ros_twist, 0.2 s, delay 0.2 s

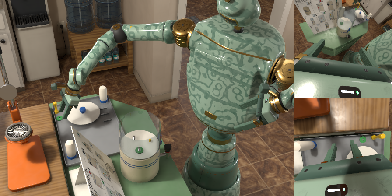R 514 -568 121, 39 -20 -90, -38 -93 5, 42. L 333 200 440, 26 -70 -66, -94 -35 0, 110. Base. Camera 1227 512 1266, -59 -48 -65, -64 77 2

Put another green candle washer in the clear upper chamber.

right_twist: {linear: {x: -0.063, y: -0.165, z: -0.105}, angular: {x: -0.03, y: -0.12, z: -0.26}}
right_gripper: {position: 0.042}
left_twist: {linear: {x: 0.000, y: 0.000, z: 0.000}, angular: {x: 0.00, y: 0.00, z: 0.00}}
left_gripper: {position: 0.110}
cmd_vel: {linear: {x: 0.000, y: 0.000}, angular: {z: 0.00}}
